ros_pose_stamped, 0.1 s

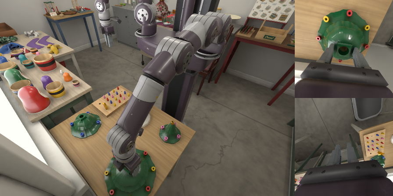R 172 -420 1053, 0 0 -100, 13 99 0, 22. L 599 194 870, -1 0 -100, -1 100 0, 60. Base. Camera 695 363 1429, -55 -46 -70, -65 76 1
right_pose: {position: {x: 0.1720, y: -0.4198, z: 1.0532}, orientation: {x: -0.065, y: -0.998, z: 0.002, w: 0.000}}
right_gripper: {position: 0.0220}
left_pose: {position: {x: 0.5995, y: 0.1945, z: 0.8698}, orientation: {x: 0.003, y: -1.000, z: 0.002, w: 0.006}}
left_gripper: {position: 0.0600}
base: {forward: 0.0000, left: 0.0000, turn_left: 0.000}

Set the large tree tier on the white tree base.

right_pose: {position: {x: 0.1719, y: -0.4198, z: 1.0532}, orientation: {x: -0.065, y: -0.998, z: 0.002, w: 0.000}}
left_pose: {position: {x: 0.5994, y: 0.1944, z: 0.8698}, orientation: {x: 0.003, y: -1.000, z: -0.002, w: 0.004}}
left_gripper: {position: 0.0200}
base: {forward: 0.0001, left: 0.0000, turn_left: 0.000}
